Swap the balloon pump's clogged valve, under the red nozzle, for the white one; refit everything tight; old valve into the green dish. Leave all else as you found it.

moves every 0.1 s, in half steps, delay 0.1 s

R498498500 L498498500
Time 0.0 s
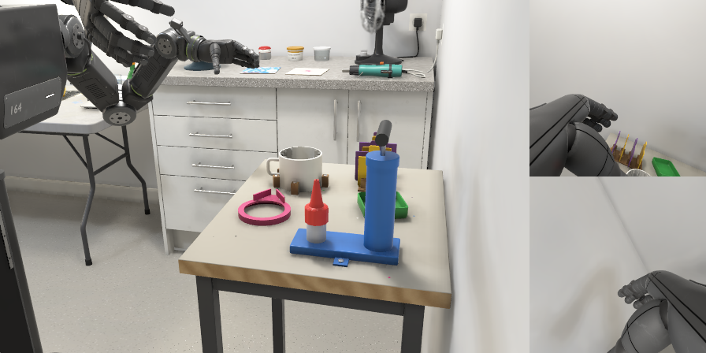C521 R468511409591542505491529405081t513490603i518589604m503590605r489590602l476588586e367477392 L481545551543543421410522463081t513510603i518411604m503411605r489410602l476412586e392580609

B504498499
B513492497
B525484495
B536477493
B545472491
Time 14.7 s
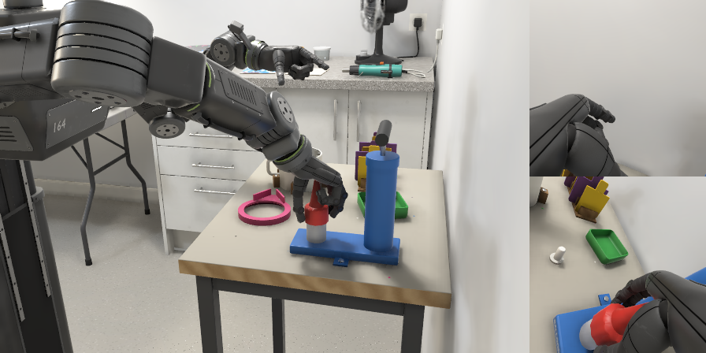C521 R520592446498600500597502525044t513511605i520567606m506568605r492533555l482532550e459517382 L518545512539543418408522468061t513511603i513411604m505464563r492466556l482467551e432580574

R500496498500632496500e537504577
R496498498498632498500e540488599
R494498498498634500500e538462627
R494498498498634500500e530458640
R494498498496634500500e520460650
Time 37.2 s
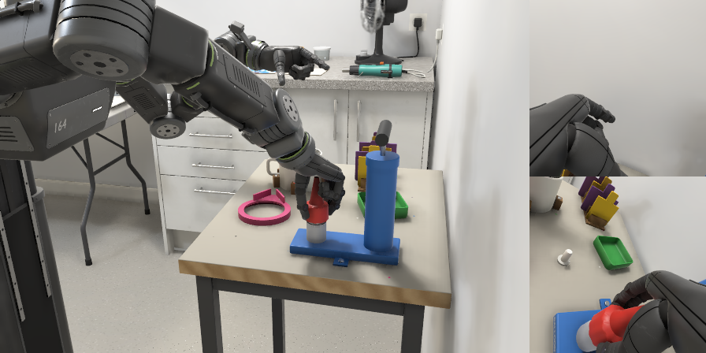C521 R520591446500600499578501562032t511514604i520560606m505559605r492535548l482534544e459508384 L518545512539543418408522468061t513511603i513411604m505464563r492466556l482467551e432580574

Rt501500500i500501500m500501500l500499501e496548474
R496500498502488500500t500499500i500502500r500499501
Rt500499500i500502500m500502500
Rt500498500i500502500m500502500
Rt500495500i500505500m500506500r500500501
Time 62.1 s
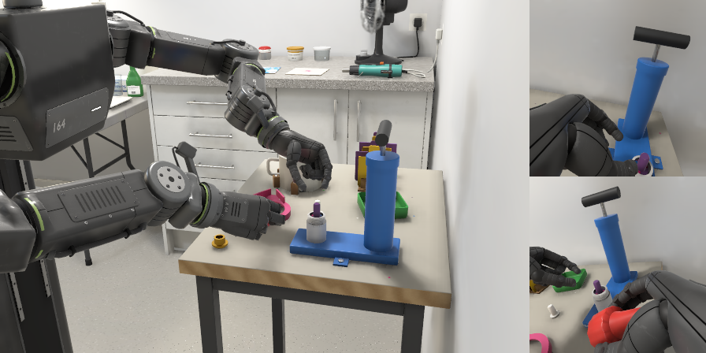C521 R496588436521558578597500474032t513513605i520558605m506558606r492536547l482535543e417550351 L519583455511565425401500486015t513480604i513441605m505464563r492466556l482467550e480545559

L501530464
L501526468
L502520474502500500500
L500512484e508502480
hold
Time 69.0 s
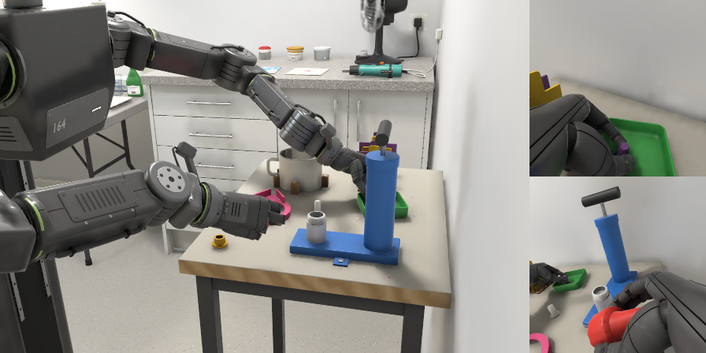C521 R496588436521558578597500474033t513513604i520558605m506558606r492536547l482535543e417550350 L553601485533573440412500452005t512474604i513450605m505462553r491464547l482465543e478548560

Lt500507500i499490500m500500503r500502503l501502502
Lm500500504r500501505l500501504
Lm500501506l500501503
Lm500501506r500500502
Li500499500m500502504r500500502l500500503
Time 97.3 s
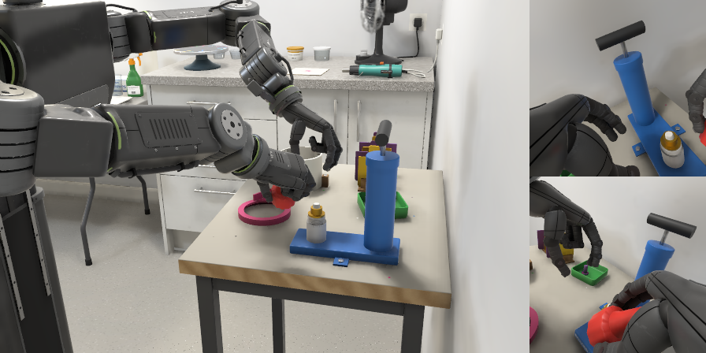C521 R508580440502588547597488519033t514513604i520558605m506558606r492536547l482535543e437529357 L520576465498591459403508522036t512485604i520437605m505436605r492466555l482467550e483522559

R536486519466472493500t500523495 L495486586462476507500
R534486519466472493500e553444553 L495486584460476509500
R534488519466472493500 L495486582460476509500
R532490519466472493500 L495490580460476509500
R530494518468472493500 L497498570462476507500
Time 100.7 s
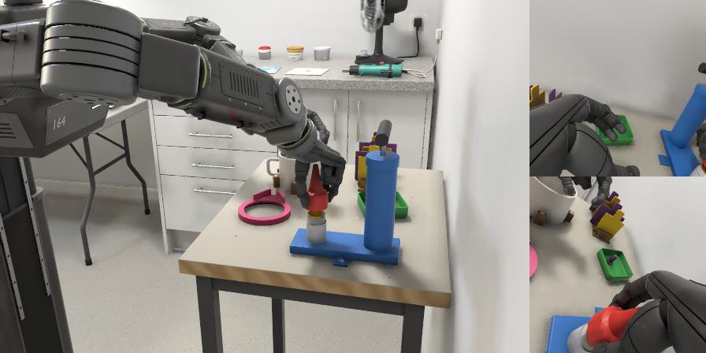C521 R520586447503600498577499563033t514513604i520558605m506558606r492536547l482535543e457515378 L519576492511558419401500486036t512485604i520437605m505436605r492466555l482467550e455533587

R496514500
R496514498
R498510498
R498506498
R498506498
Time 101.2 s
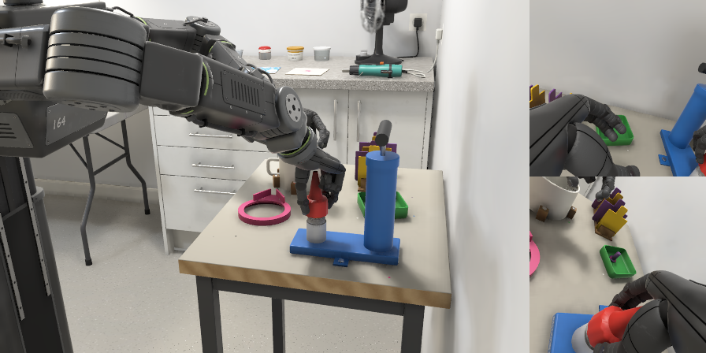C521 R520589447502600498577499563032t514513604i520558605m506558606r492536547l482535543e457517379 L519576492511558419401500486036t512485604i520437605m505436605r492466555l482467550e455533587

hold
R498504500
R496504500
R496504500
R496504498
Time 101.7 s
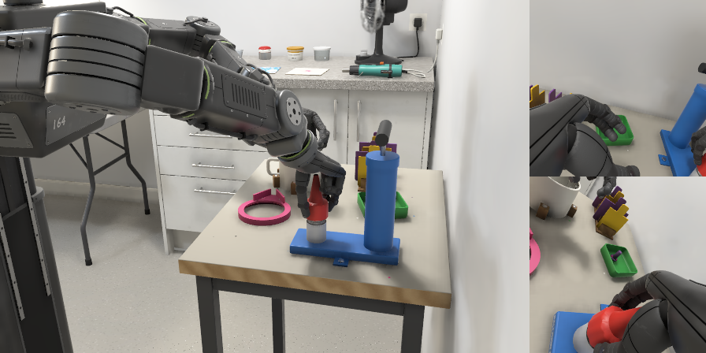C521 R520590447503600498577499563032t513513604i520558605m506558606r492536547l482535543e457518379 L519576492511558419401500486036t512485604i520437605m505436605r492466555l482467550e455533587

R496504500
R496504500
hold
R498498500
hold
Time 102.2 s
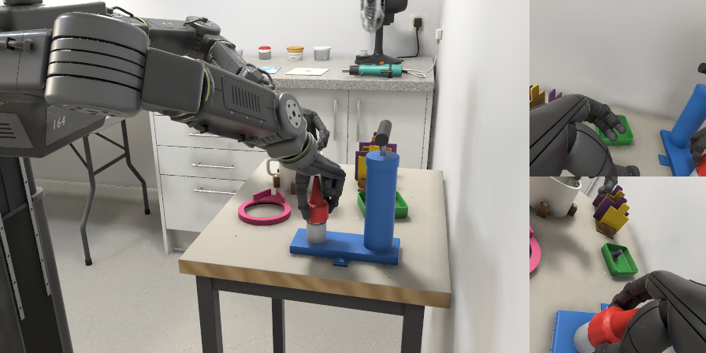C521 R520590447503600498577499563032t513513604i520558605m506558606r492536547l482535543e457518379 L519576492511558419401500486036t512485604i520437605m505436605r492466555l482467550e455533587

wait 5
R496498500502500502500t504525494i497485495
R496498498504506506500
R496500498504538506500e502508502
R496500498502576504500
R496498498500608500500
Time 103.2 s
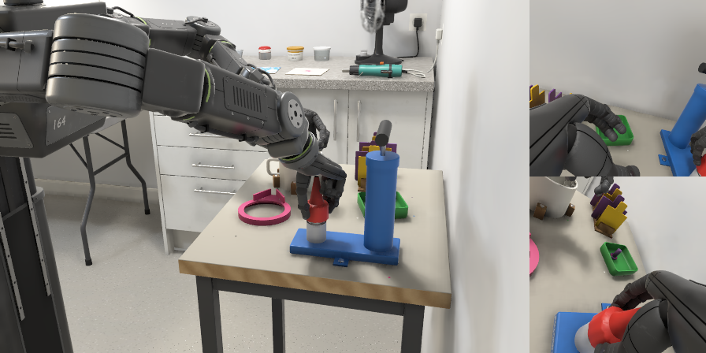C521 R520590447499600500584501554033t513513604i519558605m506558606r492536547l482535543e458519379 L519576492511558419401500486036t512485604i520437605m505436605r492466555l482467550e455533587

R496498498500622498500
R496498498500626496500
R494498500500626498500e539490585
R494498500500626498500e542452615
R494498500498626500500e536430635
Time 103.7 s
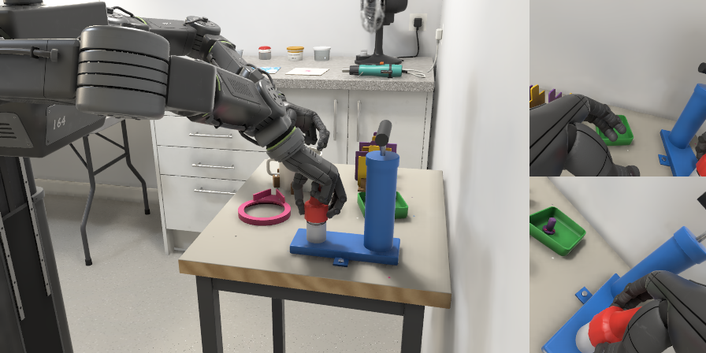C521 R520590446499600501598501478033t513514604i519558605m506559606r492536547l482535543e462521388 L519576492511558419401500486036t512485604i520437605m505436605r492466555l482467550e455533587

R494498500496628500500e526438644
R494498500496628500500e516454650
R492498502498628500500e506466658
R494498502498622500500t502519496i499487497m500492498e492476658
R496496504500590498500t500507499i500495499m500497499e492492622
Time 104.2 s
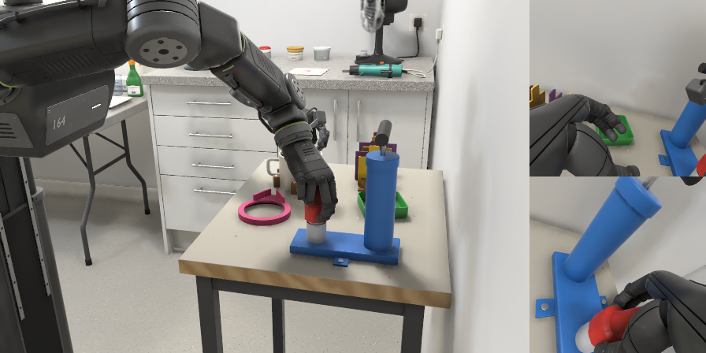C521 R520591445499600500531501405033t514514604i519559605m506559605r492536547l482535543e467507424 L519576492511558419401500486036t512485604i520437605m505436605r492466555l482467550e455533587

R498496506500544498500t499500500i499500500m500501500
R498498502500478498500t500499500i499501500m500501500e498490496
R498498500500424500500t501497500i499501500m500501500e501482436
R500498500500386500500t500497500i500501500m500501500e502488390
R500498502502372500500t499495500i500505500m500506500r500500501l500500501e500506364
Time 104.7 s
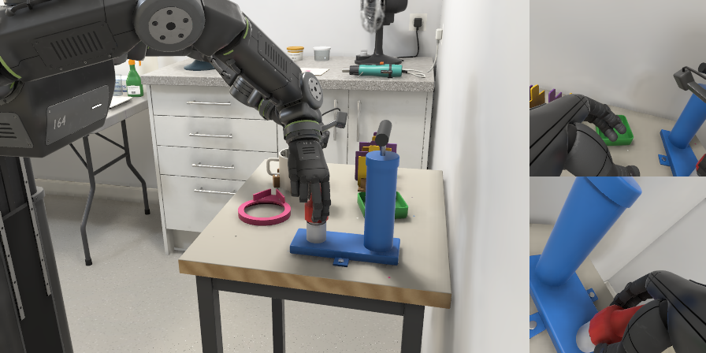C521 R520590446499600500521500402037t514512604i519562606m506561606r492536547l482535543e466505427 L519576492511558419401500486036t512485604i520437605m505436605r492466555l482467550e455533587

R500496502502368498500t499497500i500507499m500507499r500500503l500498502e492514360
R500496502502368498500t499500500m500505499r500499503l500499502e484534356
R500498502502368498500t500502500i500502499r500498505l501498504e474548356
R500498500502368498500r500499504l500500503
R500498498502366498500i500499500r500499504l500500502
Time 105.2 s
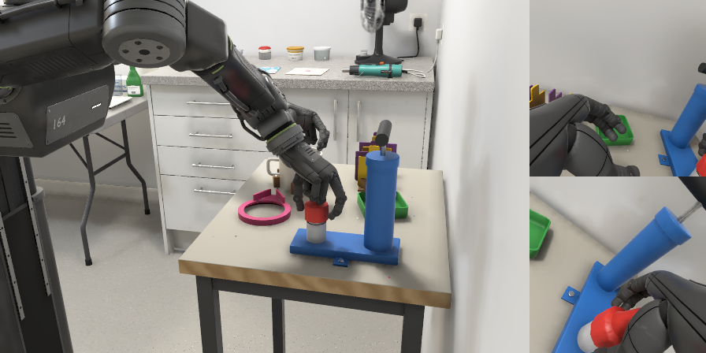C521 R520590447499600500596501471046t513510604i519568605m506568605r492534552l482533546e463510393 L519576492511558419401500486036t512485604i520437605m505436605r492466555l482467550e455533587

R498498498502368500500t500501500l500500501
R496498498502382500500r500500502l501499503
R498498498502398500500
R500498500504412498500t500501500i500499500m500499500l500500502e492518478
R502496498504438498500t500505500i500495500m500495500
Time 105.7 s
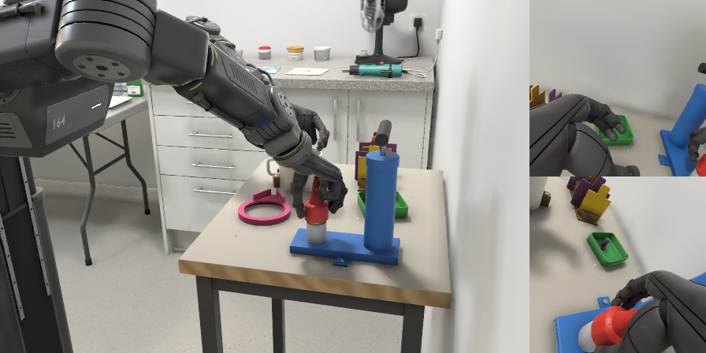C521 R520591447499600498583502556045t513511604i519567605m506568605r492534555l482533550e459509384 L519576492511558419401500486036t512485604i520437605m505436605r492466555l482467550e455533587

R500496496504466498500
Rt499500500i500496500m500495500
R496498496t499499500i500496500m500495500
R496500498500502500500i500496500m500495500
R496500498500504500500m500495500
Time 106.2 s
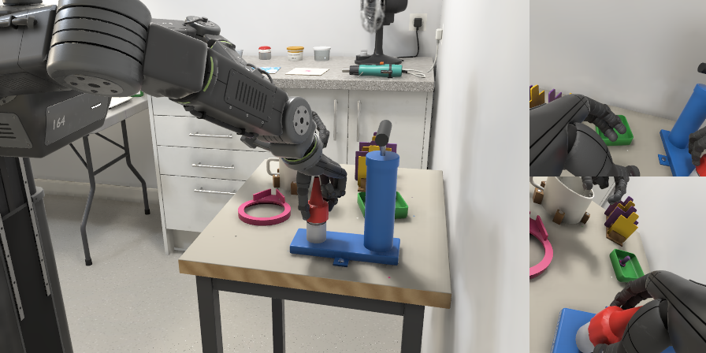C521 R520590447500600500569500572037t513511604i519562605m506561605r492534555l482533550e458512381 L519576492511558419401500486036t512485604i520437605m505436605r492466555l482467550e455533587

Rt500506499i500499500m500498499
R496500498500504500500t501515498i500496499m500495498r500500498l500500498
R496500496500524500500t501523495i499491498m499491496l501500498e502498504
R496500498500550502500i499490498m499489497r500500497e500512496
R496500498500572500500t502522495i499488497m499487496l501500498e502524496
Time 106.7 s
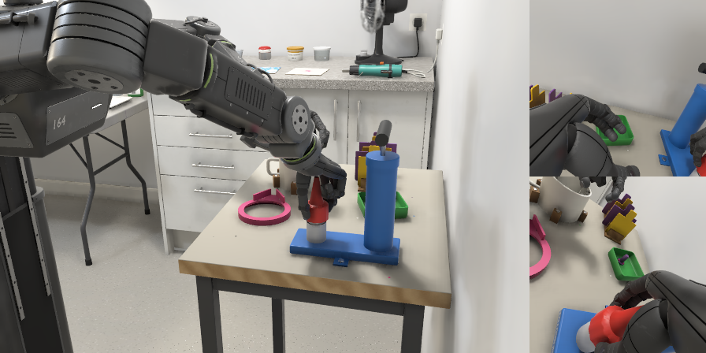C521 R520590446500600500575500566033t513515604i520561605m505561605r492534554l482533549e458512382 L519576492511558419401500486036t512485604i520437605m505436605r492466555l482467550e455533587

R498500496500594500500r500500498
R498498496500612498500r500500498l500500498
R498498496500624498500r500500498l500500498
R496498496500630498500e537508575
R496500496498632498500r499500498l500500498e540492597
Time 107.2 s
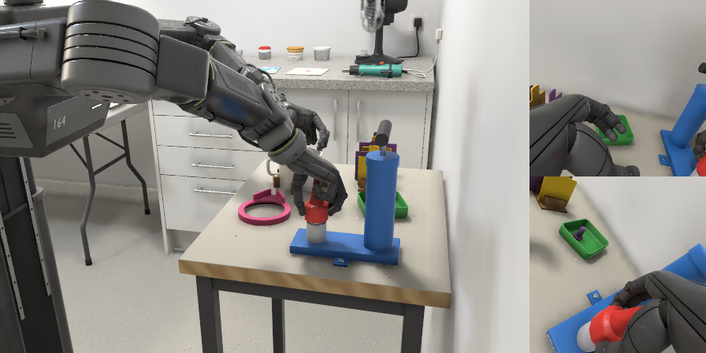C521 R520590446499600501600501497033t513515604i520560605m505560605r492534551l482533546e462516387 L519576492511558419401500486036t512485604i520437605m505436605r492466555l482467550e455533587

R494500496498632500500e538466623
R494498496496632500500e530458638
R494498496496630500500r500501498l500501499e520458646
R492500496496630500500e510468654
R492500496498630500500t500520496i498490498m500490497e499478660
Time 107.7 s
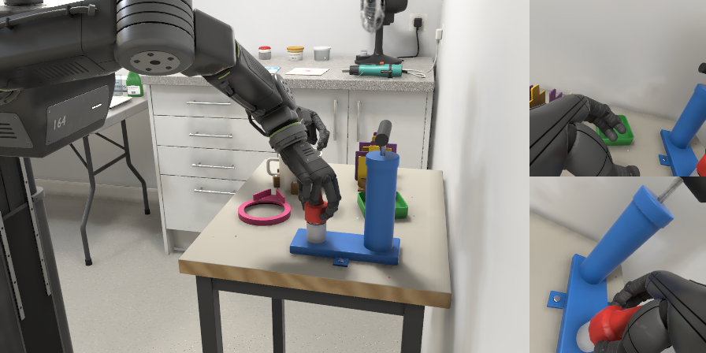C521 R520590446499600501553501415032t514515604i520560605m505559605r492534548l482534544e468508415 L519576492511558419401500486036t512485604i520437605m505436605r492466555l482467550e455533587

R494496500498600498500t499509499i499496500m500496499r500500501e492490630
R496496502500558498500t499501500i500501500m500501500r500499501l500499501
Rt499500500i500501500m500502500
R496498498500506500500t500499500i500502500m500502500
Rt500499500i500502500m500502500
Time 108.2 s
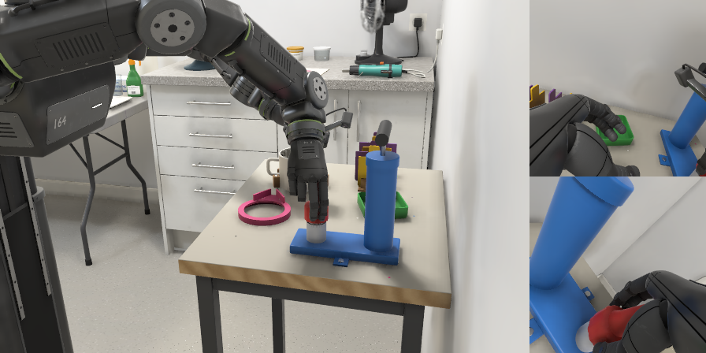C521 R519590446500600500501500400036t514512605i520561605m505561605r492534549l482533544e466507431 L519576492511558419401500486036t512485604i520437605m505436605r492466555l482467550e455533587

Rt500497500i500504500m500504500
Rt499497500i500504500m500506500r500500502l500500501
Rt498499500i500504500r500501504l501499502
R498498498500486500500l501500504
R498500496500448500500t499502500r500500503e501486462
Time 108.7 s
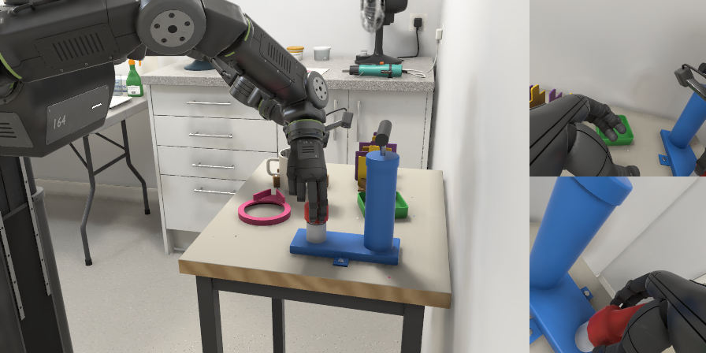C521 R519590446500600500501500400045t513509605i520566605m505567605r492534551l482532546e466507431 L519576492511558419401500486036t512485604i520437605m505436605r492466555l482467550e455533587

R498500496500408500500r500499502e503484416
R498498498502380500500r500500502l500500502e502496378
R500496502502370500500r500500502e496508364
R500496502502366500500e488522358
R500498504502366498500e480542354
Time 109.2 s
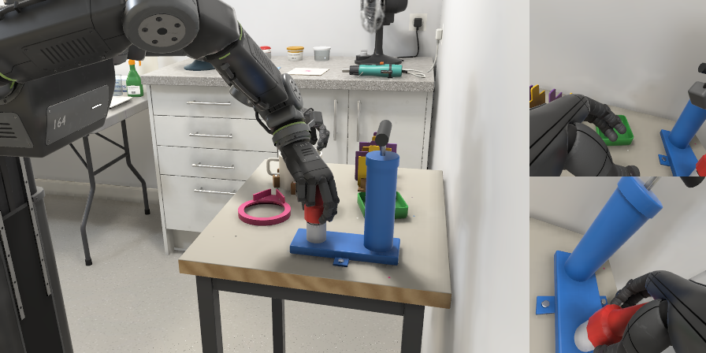C521 R520590446499600500567500426044t513511605i520567605m505568605r492534555l482533550e466506408 L519576492511558419401500486036t512485604i520437605m505436605r492466555l482467550e455533587

R498498502502368498500e472548362
R500498500502368498500
R498498498502368498500
R498500498502372500500
R496500498502386500500
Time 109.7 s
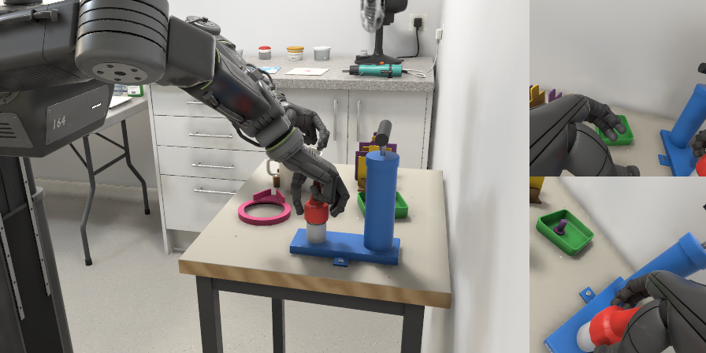C521 R520590446499600499599501516044t513511605i520567605m505568605r492534555l482533550e460510385 L519576492511558419401500486036t512485604i520437605m505436605r492466555l482467550e455533587

R500496500504402500500
R502496500504418498500t500503500i500497500m500497500e492526476
R504494500504446496500t500505500i500495500m500495500
R500498498
R500500496t499500500i500495500m500495500
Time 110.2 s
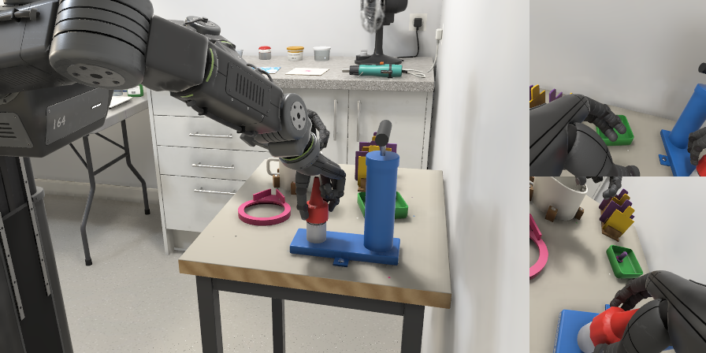C521 R520590447500600499571500571038t513513605i520564605m505564605r492534555l482533550e458512381 L519576492511558419401500486036t512485604i520437605m505436605r492466555l482467550e455533587

R498502500502500500500t499499500i500496500m500495500
R500502500500502500500i499500500m500495500
R498500498500504500500t500505499i499499500m500499500
Rt501515497i499496499m500497498r500500498l500500499
R496500498500508500500t501519497i499492499m500495498l500500498
